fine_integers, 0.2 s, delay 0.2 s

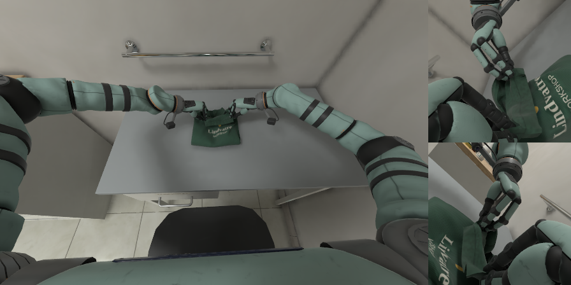R 530 -103 279, 10 37 -92, 28 88 39, 0, tips 13 31 106, 18 42 106, 4 41 107. L 531 15 271, 9 -33 -94, -31 89 -34, 0, tips 13 -31 105, 18 -43 106, 2 -40 106. Base. Head -3 52. Camera 138 -4 732, 51 -3 -86, -5 -100 1
52992,-10307,27873,4647,30055,6091,0,1329,3125,10603,1768,4232,10556,369,4072,10663,53070,1485,27137,-4978,30167,-5346,0,1283,-3111,10495,1768,-4319,10582,239,-3990,10648,0,0,0,-519,9002

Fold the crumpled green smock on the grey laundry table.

54552,-10488,29139,5590,31059,5672,8,1694,6605,8909,1556,2223,9550,424,2858,9963,54585,2440,28780,-5713,31096,-5669,0,1672,-6109,8958,1594,-2324,9548,505,-2781,9913,1,-4,0,-522,9002
